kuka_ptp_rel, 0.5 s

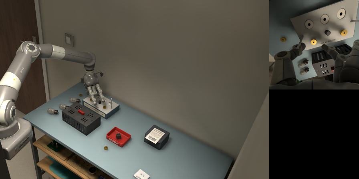R joints -22 69 -56 73 31 78 66, 717 -113 106, -4 -7 -100, -56 -83 8, 54, tips 0 -42 176, 30 124 157, 0 36 178, -30 122 159. Torso joints 873. Base. Camera -629 -861 1272, 77 25 -58, 37 -93 9

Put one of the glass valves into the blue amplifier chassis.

PTP_REL {A1 -22.45, A2 0.50, A3 -11.96, A4 15.54, A5 -1.72, A6 -6.40, A7 21.20}
GRIP(51.1)
SET_ring({ring_x 0.0, ring_y 1.4, ring_z -1.6})
